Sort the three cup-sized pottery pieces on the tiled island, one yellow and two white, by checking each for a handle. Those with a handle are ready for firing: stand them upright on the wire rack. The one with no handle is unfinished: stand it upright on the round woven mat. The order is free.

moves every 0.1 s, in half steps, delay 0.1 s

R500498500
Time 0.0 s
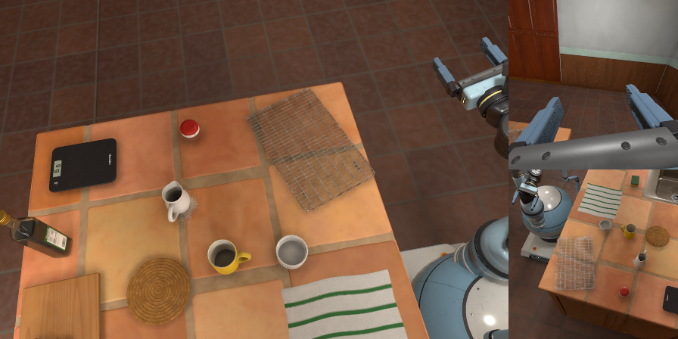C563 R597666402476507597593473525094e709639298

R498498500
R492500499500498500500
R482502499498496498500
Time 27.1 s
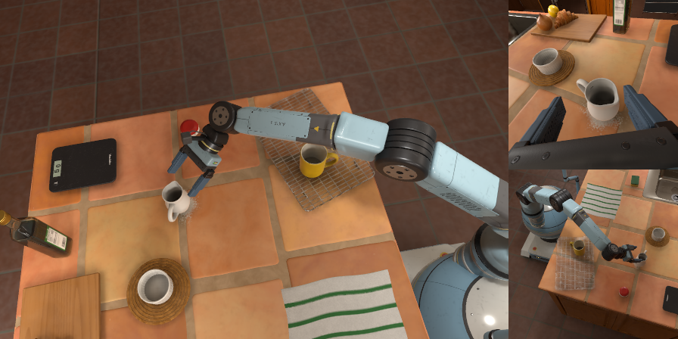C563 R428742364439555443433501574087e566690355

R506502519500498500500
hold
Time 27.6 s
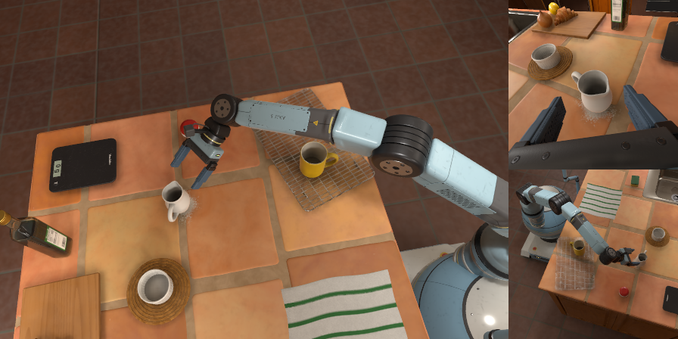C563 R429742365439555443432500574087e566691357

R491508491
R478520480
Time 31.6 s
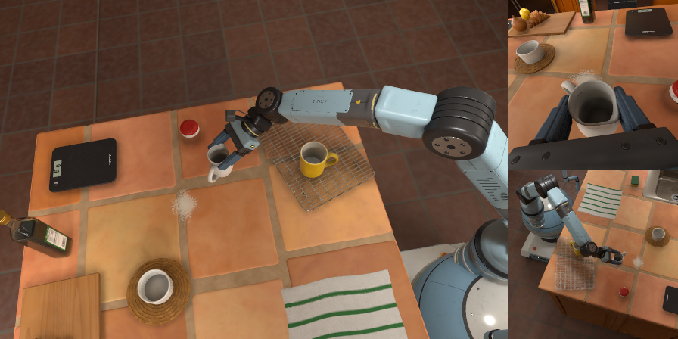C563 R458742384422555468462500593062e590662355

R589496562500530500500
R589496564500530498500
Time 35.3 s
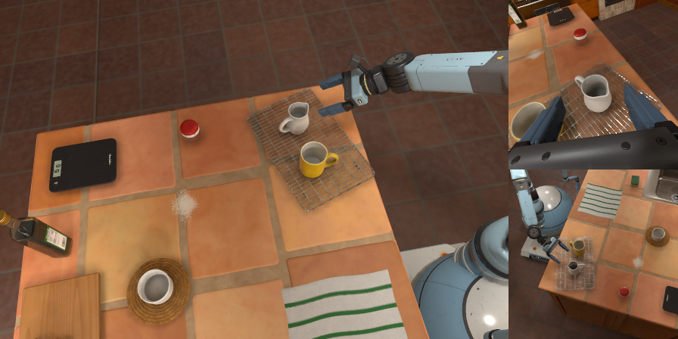C563 R531728420417555508509500600087e642634345

R512484497
hold
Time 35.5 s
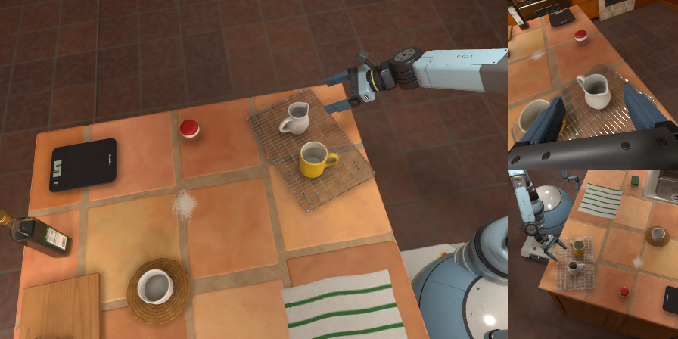C563 R534725420417555507509500600087e644633344

hold
R500498500
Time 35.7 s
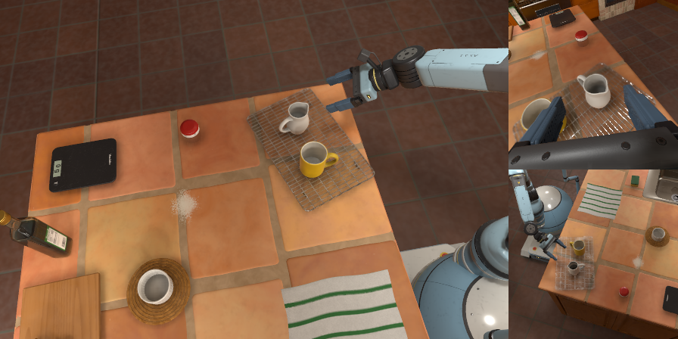C563 R534725420417555507509500600087e644634344

hold
hold
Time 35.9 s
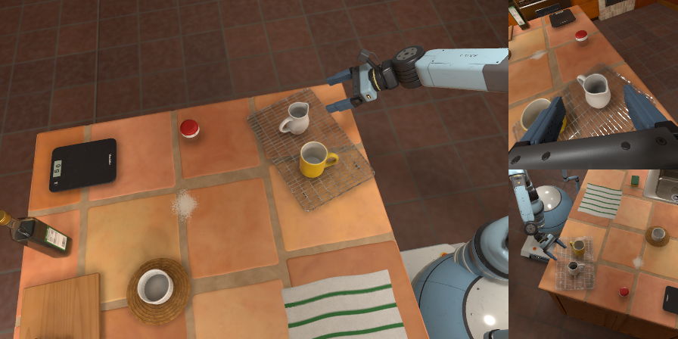C563 R534725420417555507509500600087e644634344

hold
hold
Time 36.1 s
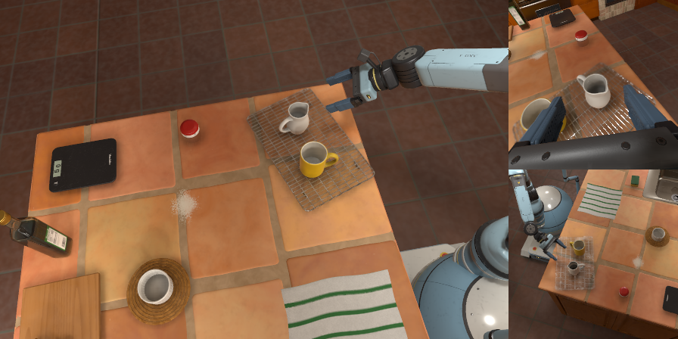C563 R534725420417555507509500600087e644634344

hold
hold
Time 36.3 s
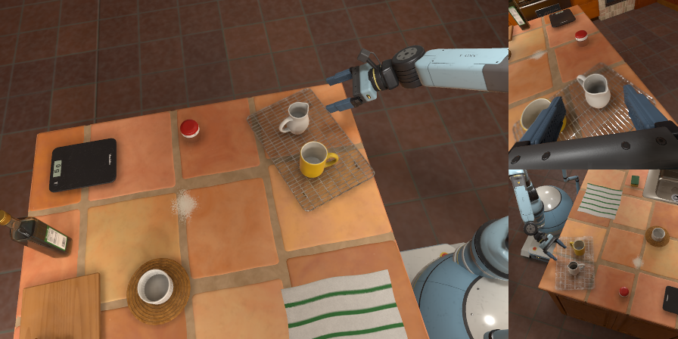C563 R534725420417555507509500600087e644634344

done
